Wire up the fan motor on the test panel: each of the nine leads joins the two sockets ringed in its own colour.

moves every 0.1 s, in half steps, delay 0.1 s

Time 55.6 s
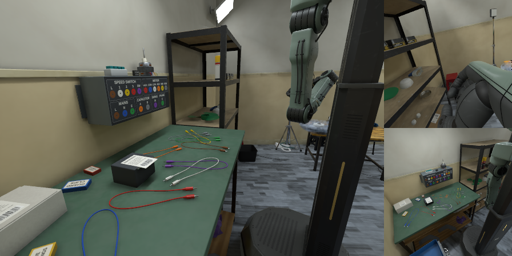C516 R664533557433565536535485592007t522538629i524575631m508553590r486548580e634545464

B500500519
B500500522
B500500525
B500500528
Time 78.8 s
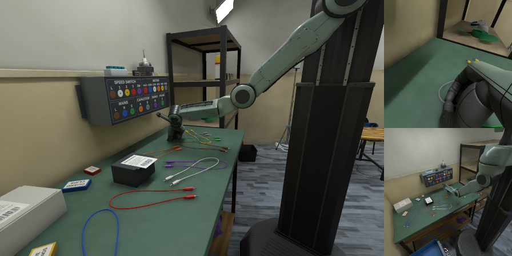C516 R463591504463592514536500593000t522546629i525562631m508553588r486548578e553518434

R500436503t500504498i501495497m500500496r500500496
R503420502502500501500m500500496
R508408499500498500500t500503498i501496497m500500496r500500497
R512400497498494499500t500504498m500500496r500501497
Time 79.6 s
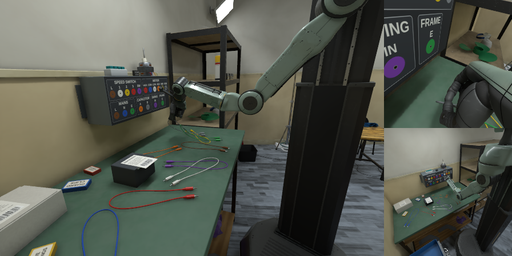C516 R466556503461592506521502598000t523546629i526562631m508553579r486549570e561524433

R514428501500448500500m500501498r500501498
R514426501502446501500r500502499
R516422499502446501500m500500499
R518420499499448502500
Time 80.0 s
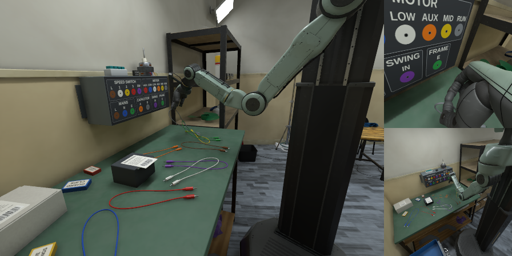C516 R470540502462592491481501598000t523546629i526562631m508554576r486551568e567526437

R520414497497448500500
R521412496497446500500
R524412495497446500500
R525416494499448502500
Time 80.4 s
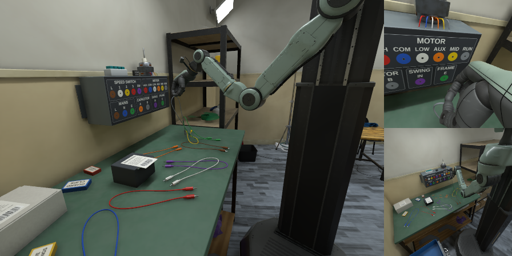C516 R474522500469592477444502583000t523546629i526562631m508554576r486552568e567523447

R523420493499450502500
R522426494499452502500
R518436496499460502500
R514450498499470502500
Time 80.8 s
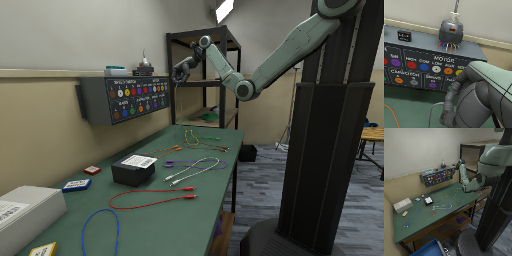C516 R480505498478592468418500557000t523546629i526562631m508554576r486552568e565514459

R511470498497482500500
R504488498497492500500t500505498i501495497
Rt500503499i500497498
Rm500500502r500499502
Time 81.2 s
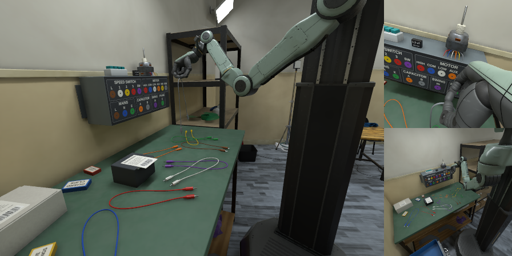C516 R482499498481591464412500547000t523546629i526562631m508554576r486552568e564509464

Rt500503498m500499503r500498503
Rm500499504
Rr500499502
R500500497
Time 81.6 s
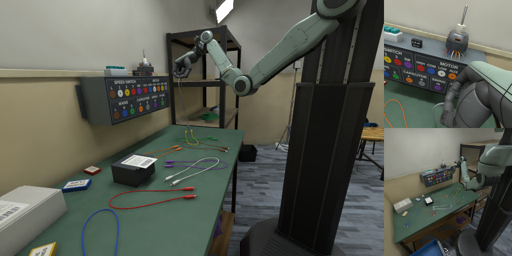C516 R482499498481591464412500547000t522546629i525562631m508553579r486550570e564509464

R490504480500496500500
R480510457500490500500
R472516431500486500500m500500501
R467522412500482500500
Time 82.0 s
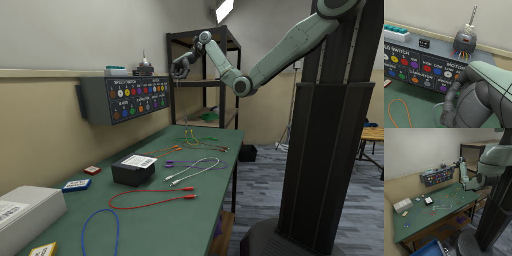C516 R479501492483591463410500543000t522546629i525562631m508553580r486550571e563510462

R466526399501476498500
R469526396503472500500
R473530397504468501500
R478536403507462500500
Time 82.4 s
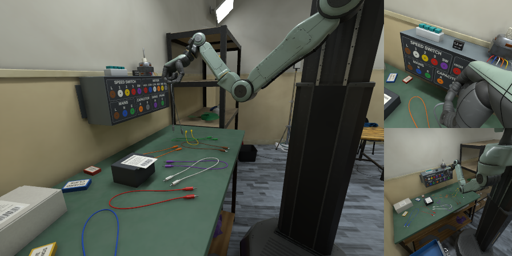C516 R472507469490592462403500525000t522546629i525562631m508553581r486550571e559514452

R483542417510454500500
R487546428513448500500
R486544429513446500500t500504498i501496497
R489542429512450501500i501495497m500501499r500500499
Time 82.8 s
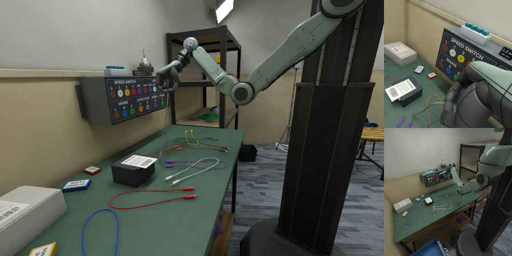C516 R469516451503595470401500489000t522546629i525562631m508553581r486550571e556516444

R521554453506466502500t500505498m500501497r500501498
R561566483502486501500t500506497i501494496
R592560502m500500497r500501498
R605548504m500500498r500501498
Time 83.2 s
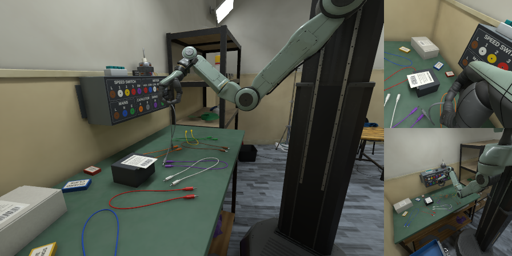C516 R477529443508597475405500468000t522546629i525562631m508554578r486551569e560521439

R606548503
R602556502i501493496
R597564501500500497500
R594568501
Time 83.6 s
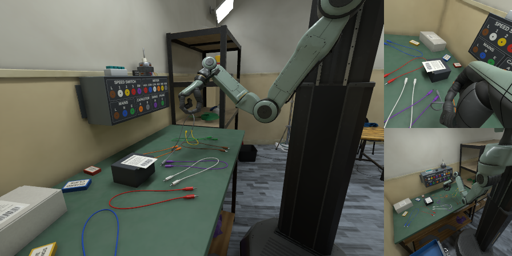C516 R499541444507597475405499468000t522546629i525562631m508554576r486552568e579534434

R592572502m500501499
R588576499
R582582497i501494496
R576586495t500504498i501496497
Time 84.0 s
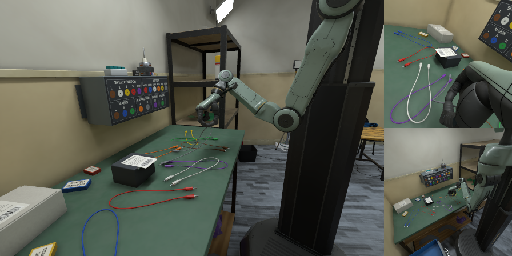C516 R520557444508597475405499469000t522546629i525562631m508555576r486552568e598542424

R570590498m500499501r500500501
R567594498
R561590496i501496498m500499503r500499502
R554580496
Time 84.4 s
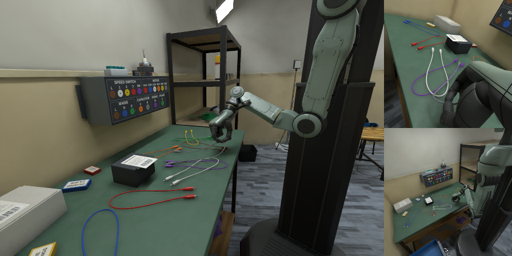C516 R535577443508596475405499469000t523546629i525562631m508554576r486552568e613545413

R537566498t500505498i501495497m500500501
R518552499t500504498r500500499
R507530500t500503498i501496497r500500499
Ri501496498m500500501r500500501
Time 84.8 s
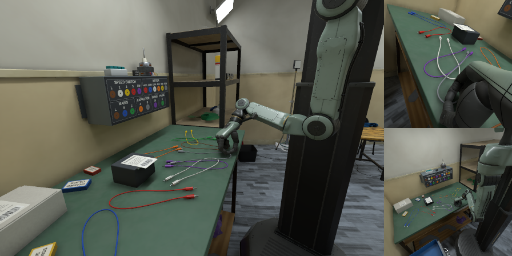C516 R542591443508596475405500469000t523546629i525562631m508553578r486551569e619545406

hold
Rm500500502
Rr500499501
Rr500499501
Rt500502499i500498498m500499501r500499502
Rt500497499i499505499m500499504r500499504
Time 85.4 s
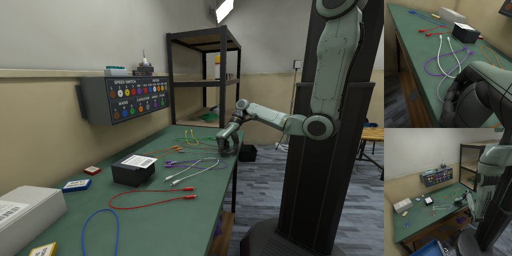C516 R542591443508596475405500468000t523546629i526561631m508553580r486550571e619545406

Rt499490501i497514500m500500507r500499507
Rt499487502i497517500m500500508r500499507
Rt499490501m500500503
Rt500495499i499506500m500500503
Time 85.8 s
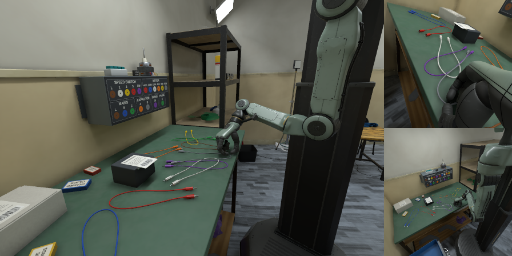C516 R542591443508596475405500469006t522538629i524573631m508553586r486549578e619545406

Rt500499499
hold
hold
hold
R500486500t500501500i500499500
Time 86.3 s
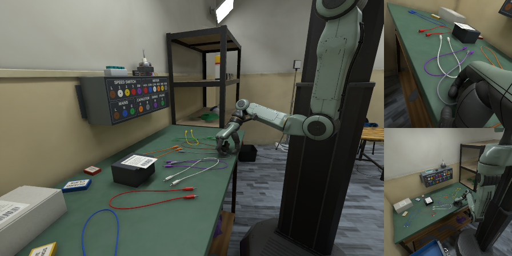C516 R542591443508596475405500469013t522534629i523579631m508553589r486548579e619545406

R500460500
R494446505501506498500
R478454516500522493500
R465472526500538490500
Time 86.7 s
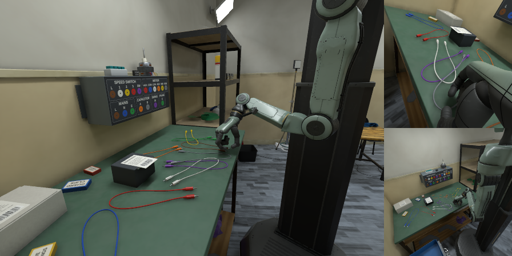C516 R541583444508597475404501473012t522535629i523578631m508553589r486548579e619545407

R455490533501546488500
R450502540502550491500
R447504543504552495500
R447504543504554498500
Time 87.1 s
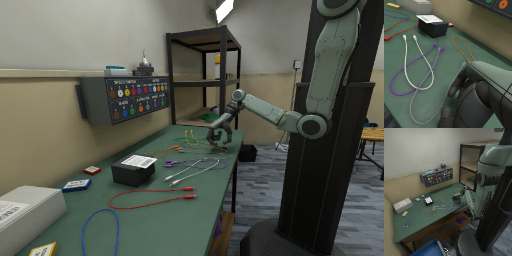C516 R530581452507596473401509508012t522535629i523578631m508553589r486548579e616545410

R446504544504554501500
R446502544504554501500
R446502544504554501500
R446504544503554502500
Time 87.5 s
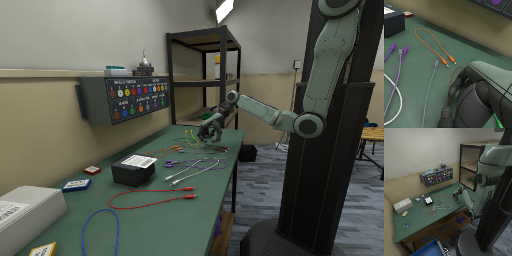C516 R518581461497597474412510547012t522535629i523578631m508553589r486548579e613545412

R447502543502554501500
R450504540503554500500
R450504540504554498500
R454502538504552498500
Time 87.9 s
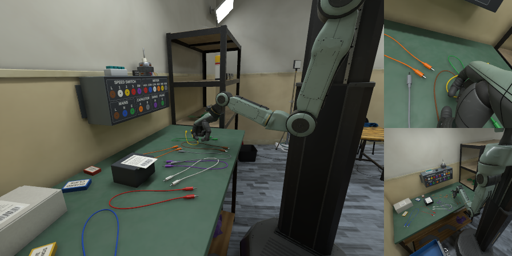C516 R506582471487597478439509578012t522535629i523578631m508553589r486548579e606544416

R455500536507552498500
R455500536507554498500
R453500535506554499500
R451502535506552502500
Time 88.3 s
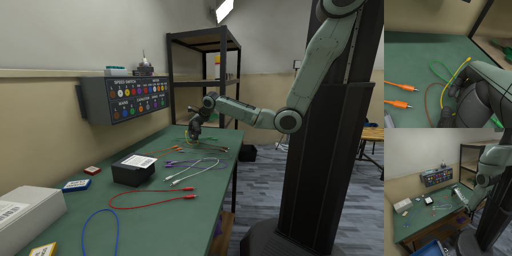C516 R496582480482598488475507597012t522535629i523578631m508553589r486548579e595542420

R451504535506552502500
R452502534506552502500
R454500530508550503500
R462498527506544502500
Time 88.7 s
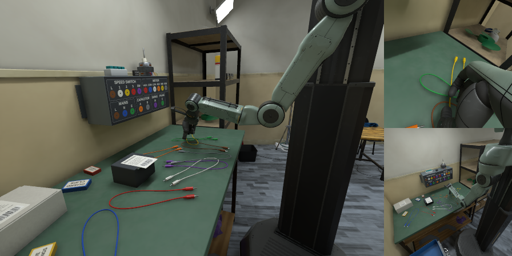C516 R484582488477597500514503599012t522535629i523578631m508553589r486548579e579536424

R471498521504536501500
R483498515504524501500
hold
R500498500500502500500
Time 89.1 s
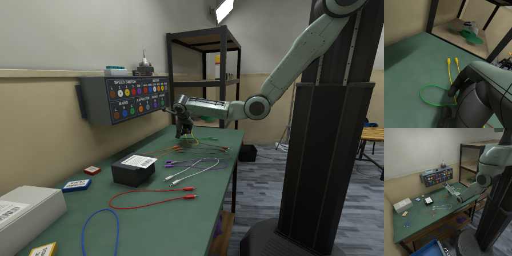C516 R479582492478597509537500593012t522535629i523578631m508553589r486548579e566529427

R500498500
hold
R490504503
R473512509
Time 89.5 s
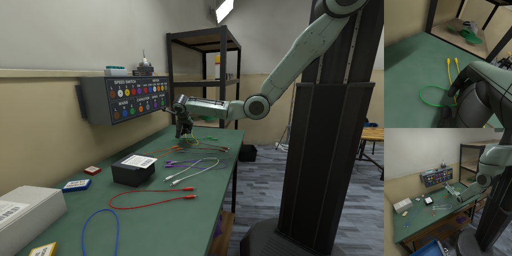C516 R479582492478597509537500593012t522535629i523578631m508553589r486548579e565528427

R459518517
R455520519
R463522515
R480526507
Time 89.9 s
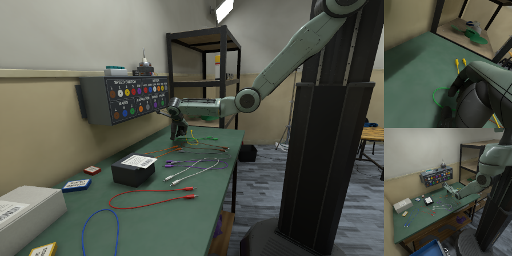C516 R470586496478597509537500593012t522535629i523578631m508553589r486548579e557522430

R493526502
R500520500
R500514500
hold
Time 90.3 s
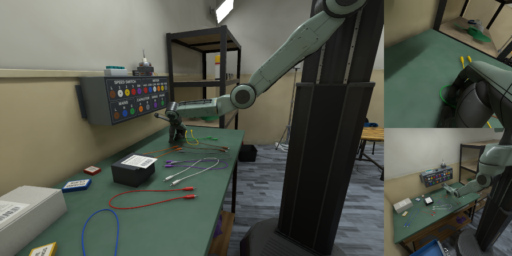C516 R469591496478597508537500593012t522535629i523578631m508553589r486548579e552518432

R500502500
Ri500498500
Rt500504500i500495500
hold
Ri500495500
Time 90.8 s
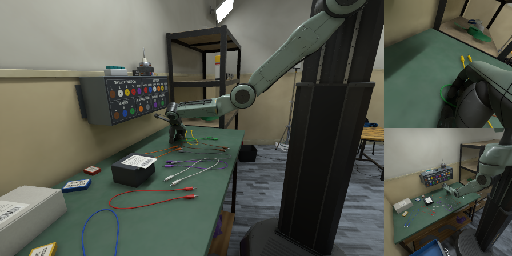C516 R468592496478597509537500593008t522536629i524575631m508553589r486548579e552517432

Rt500502500i501495500
Ri501495500
Rt500502500i501495500
Rt500502500i500495500
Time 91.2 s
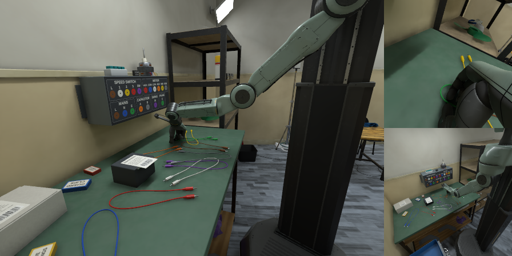C516 R468592496478597509537500593003t522539628i525570631m508553589r486548579e552517432

Rt500503500i500495500
Rt500504500i500495500
Rt500504501
Rt500504500i501495499
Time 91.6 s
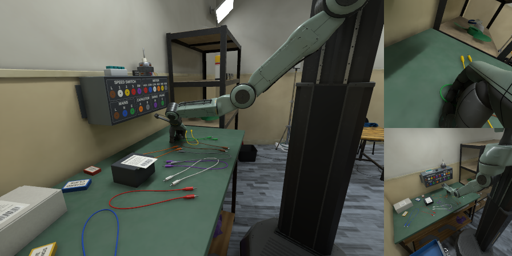C516 R468592497478597509537500593000t522543628i525564631m508553589r486548579e552517432

Rt500504501i501495499
Rt500504500
Rt500500499i500499499
Rt500503498i500496497m500500499r500500499
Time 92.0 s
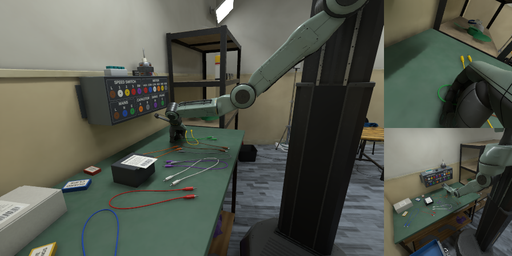C516 R468592496478597509537500593000t522545629i525562632m508553589r486548579e552517432

Rt500505497i501494496m500500496r500500497
Rt500507497i501493496r500500496
Rm500500496
Rt500506498m500500496r500500497
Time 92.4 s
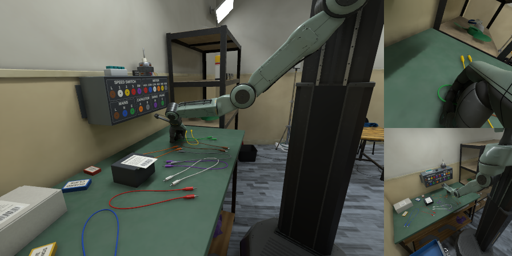C516 R468592496478597509537500593000t523545628i525560630m508553586r486549576e552517432

Rm500500496r500500497
Rm500500496r500500497
Rm500500496r500501497
R500498500r500501497
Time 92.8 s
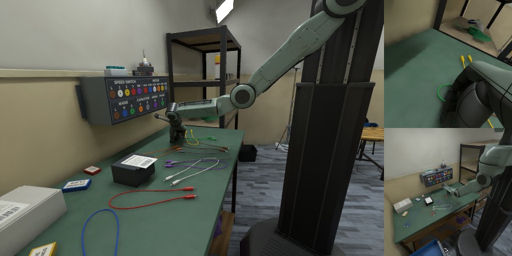C516 R468592496478597509537500593000t523546628i525560630m508553581r486549573e552517432

R502482501m500500497r500501497
R502462504i501495497m500501497r500501497
R504442508503500500500t500502499i501497498
R506424512i501498499m499500500r500501500
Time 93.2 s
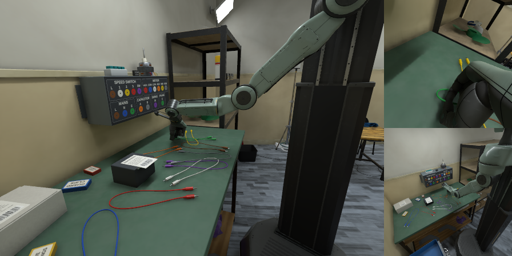C516 R469586497478597509537500593000t523546628i525560630m508554577r486550569e554519432

R512410514500498500500i501497498m500499502
R519402515498496499500t500503499i500496498
R524402518496486499500t500504499m500501500
R525404519494474498500t500505498i501495497r500501499
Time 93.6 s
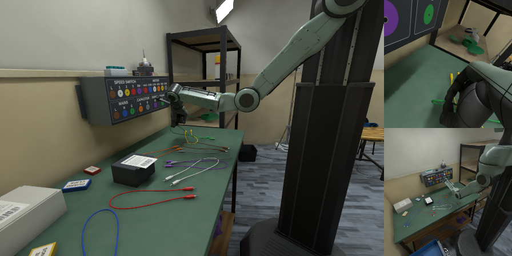C516 R472566500477597508534500594000t523546628i525561630m508553578r486551569e557521432

R527414523496462499500i501494497m500501498
R526422525498452499500t500505498r500501498
R528424526500448500500
R529422527500448500500m500500499
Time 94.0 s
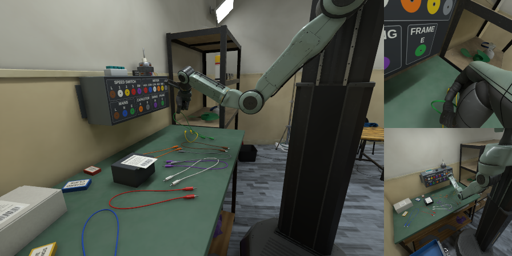C516 R478548505477597499504502600000t523546628i525560630m508554576r486552568e563524436

R532416527500448500500t500506497i501494496
R536410525500448500500
R539406525500448500500
R537406523499448502500
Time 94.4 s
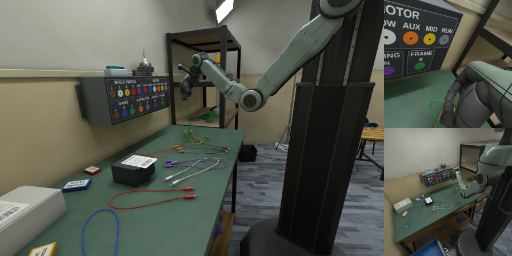C516 R485529510479597491465501594000t522546628i525560630m508554576r486552567e567524445

R536412522499450502500
R534420521499454502500
R529434517499462502500
R523450513500470503500
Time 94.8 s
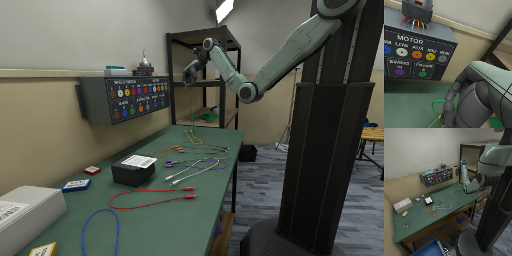C516 R493510515482597484434500575000t522547628i525561631m508554576r486552567e568517458

R514472505500482500500t500505499i501495497
R506488502t500503500i501496498
Rt501502500i501497498m500499502r500499502
Rm500499503r500499503
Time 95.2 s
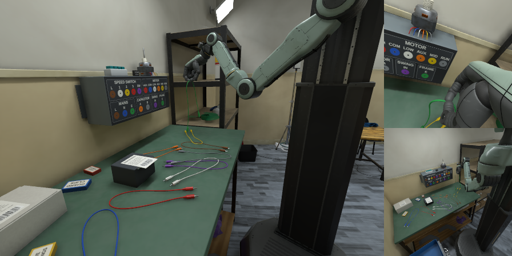C516 R496504516484597482426500567000t522547628i525561631m508554576r486552567e569512464

Rt500502499m500499504
R500500500r500499502
hold
R504508505500490500500m500500501r500499501
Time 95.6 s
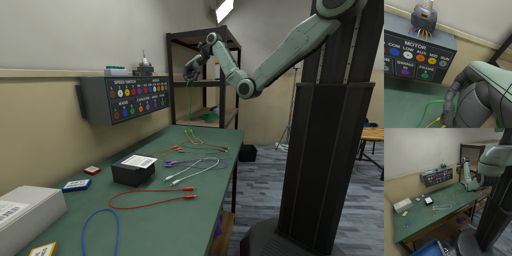C516 R496505516484597482426500567000t522547628i526561631m508553580r486550571e569512465

R512520514500478500500
R521530526500466500500t500503499i500496497
R527538533500456500500
R534540538498448499500
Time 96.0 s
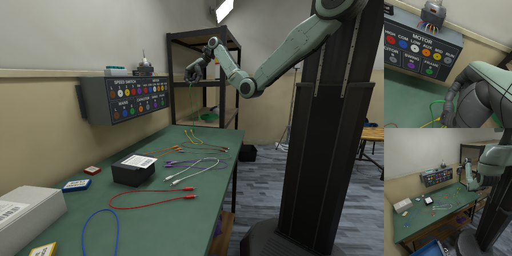C516 R499510519489597480414500551000t522547628i525561631m508553580r486550571e572512467

R535540539498446499500t500504499i501495497m500500499r500501499
R538552529499452502500i501494496m500501497r500501498
R543568510500464503500t501505498r500501497
R557570478500478503500i502493496m500501497
